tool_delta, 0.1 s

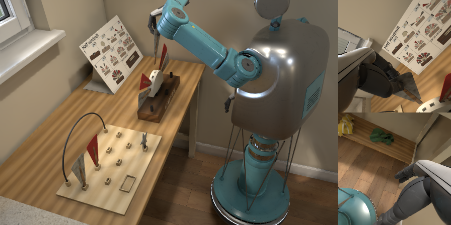R 362 1044 1229, 13 91 -38, -85 30 44, 96, tips 15 -12 123, 21 106 124, 4 106 125. L -67 580 1259, -15 97 -21, 96 9 -26, 0, tips 15 -40 124, 22 -50 125, 5 -53 125. Base. Camera 1736, -1 65 76, 100 2 0

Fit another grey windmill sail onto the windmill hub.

R500500500 L525509510501498501500t502485495i498511495m500504498 B500500500
